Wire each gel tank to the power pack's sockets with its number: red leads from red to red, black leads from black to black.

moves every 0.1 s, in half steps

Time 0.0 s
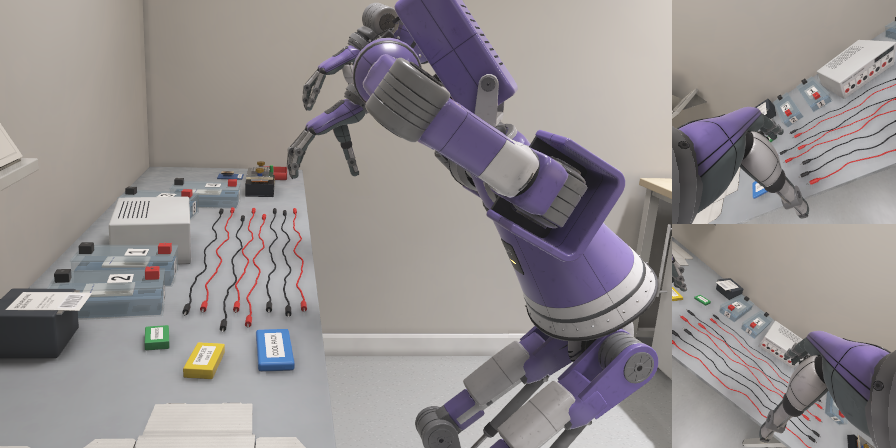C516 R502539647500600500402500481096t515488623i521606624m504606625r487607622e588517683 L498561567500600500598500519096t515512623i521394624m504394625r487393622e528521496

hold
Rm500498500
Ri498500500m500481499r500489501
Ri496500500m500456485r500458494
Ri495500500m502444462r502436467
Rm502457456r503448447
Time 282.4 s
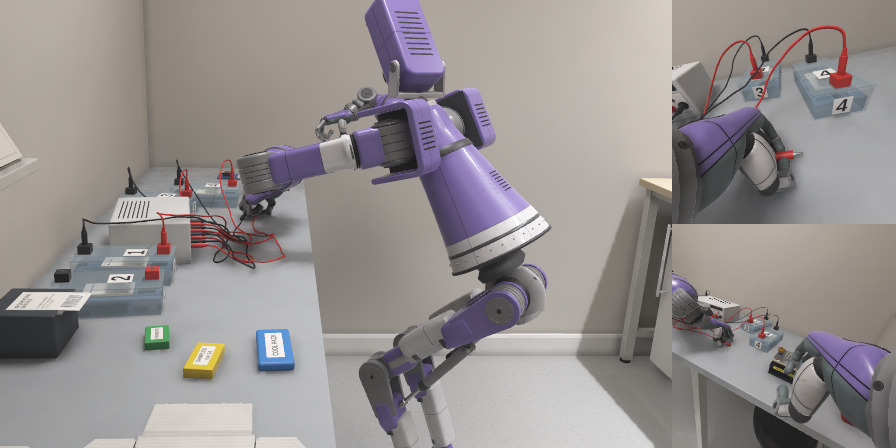C516 R499587809486590459405476480010t517529607i518565608m507544574r490540566e588571799 L447629727491591540598500521002t518466607i518441608m507457574r490460566e459579640

R569488528503494462500 Lt499499500i500503500
R566486526503494464500 Lt500498498i501504498m500500499r500500499
R556488522502494470500 L500500500t501493495i502508495m500500497r500500497
R532494512500496483500 L500482500t501490494i502510494
L498460501t500495497i500505497m500500497r500500497
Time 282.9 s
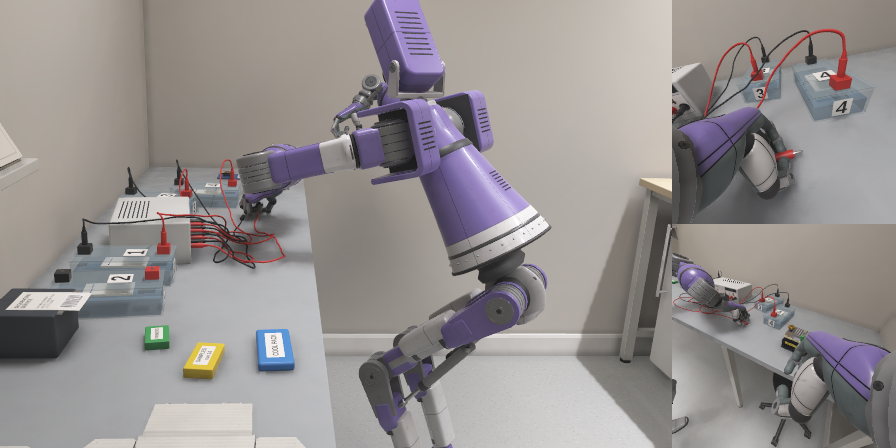C516 R513585814509591460403499476010t517529607i518565608m507544574r490540566e586566800 L447628727491591540598500521000t518465605i520444607m507456572r490460563e459578640

R500500500502500499500 L498432501t500494498i500505498m500500497r500500497e491464501
L500416500m500500497e491452504
R500500500 L500408500m500500497r500500497e492452503
L498404501m500500497r500499497e493452504
L498410501e494454506
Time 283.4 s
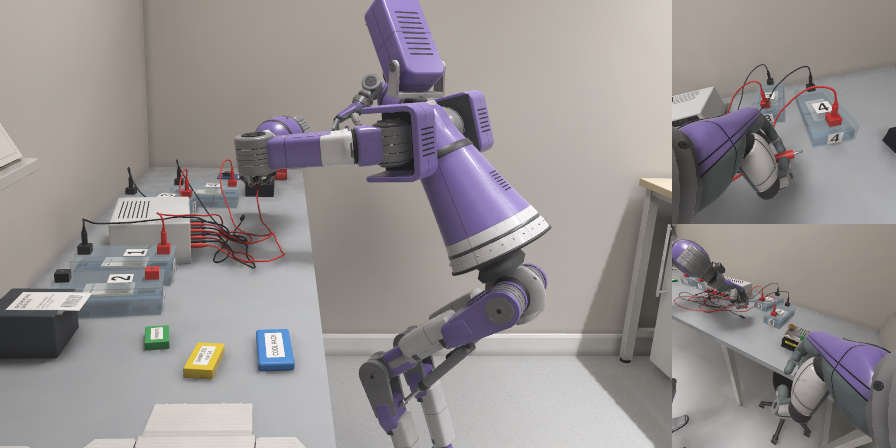C516 R513585814510591460403500476010t517529607i518565608m507544574r490540566e586565800 L447606727491591540598500521000t518465606i519444607m507456568r490460559e457567641

L500416500m500500497r500499498
L501430502
L501444502m500500497r500499498
L500470500
hold
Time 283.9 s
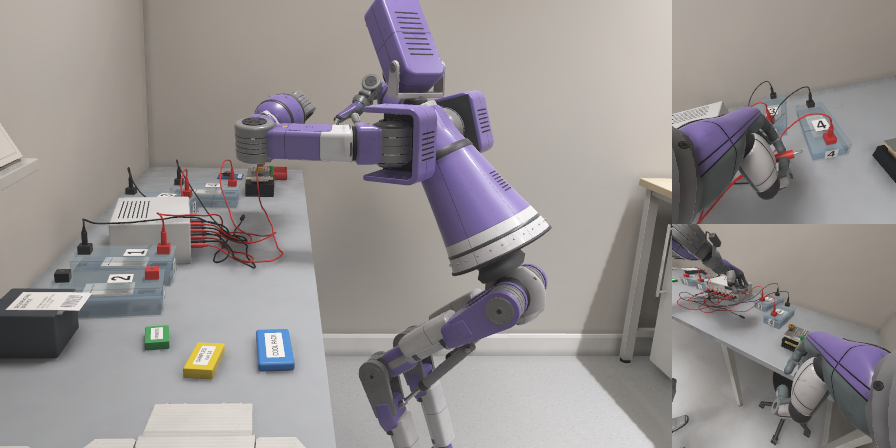C516 R513585814510591460403500476010t517529607i518565608m507544574r490540566e586566800 L447590727491591540598500521000t518465606i519444607m507456564r490458556e456560642

Lm500499499r500499499
L500500500
B500500501
B500500508
B500501520
B500501535
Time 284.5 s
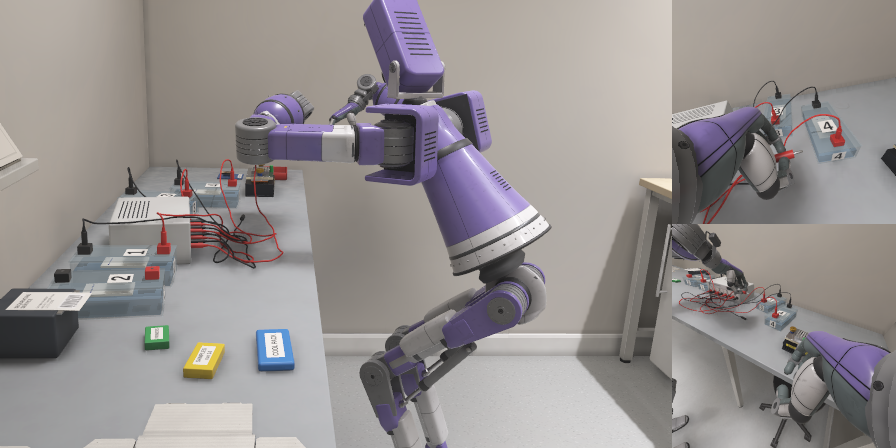C516 R508585812511591461404500473010t517529607i518565608m507544574r490540566e583566800 L445590722490591539597500525001t518465606i519444607m507455563r490457555e457560639

B500501548
B500502559
B500502567
B499502574
B499502576
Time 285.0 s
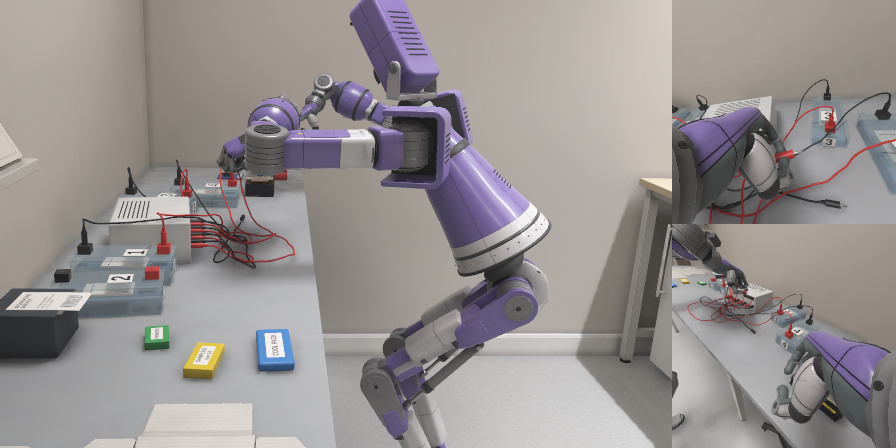C516 R476585790520591464413500451010t517529607i518565608m507544574r490540566e554566797 L436590689481591536588500547001t518465606i519444607m507455563r490457555e466560612

B500502575
B500502571
L498500501 B500502566
B500501555
B500501544
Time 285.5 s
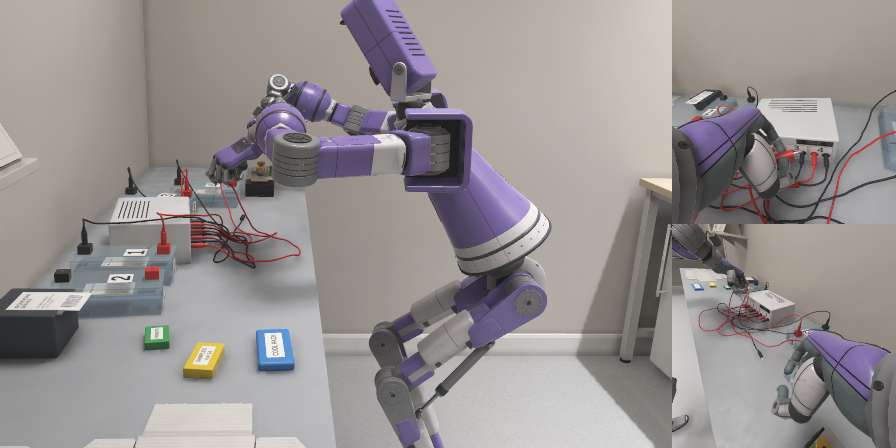C516 R450585762528591470427500432010t517529607i518565608m507544574r490540566e523566786 L435590654473591531575500566001t518465606i519444607m507455563r490457555e483560586

B500501531
B500501516
hold
hold
hold
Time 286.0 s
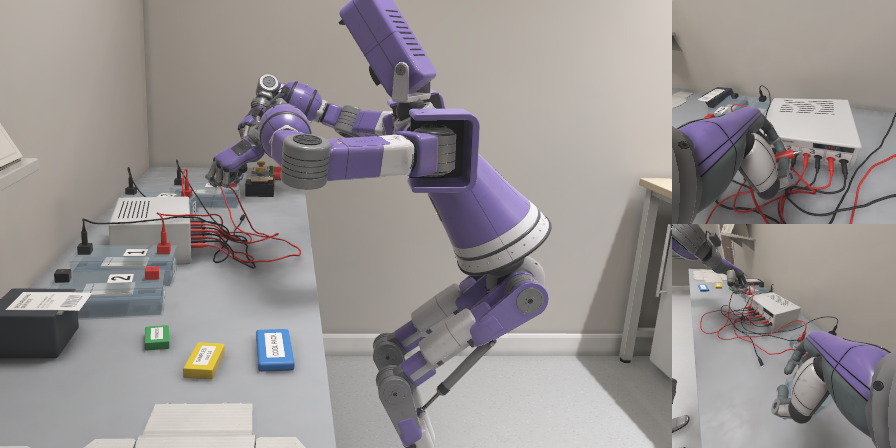C516 R446585757529591471430500429010t517529607i518565608m507544574r490540566e516566783 L436590648472591529572500569001t518465606i519444607m507455563r490457555e489560580

hold
hold
L497492481491506501500
L492486460481512501500
L489482447476518500500
L488484446471520500500
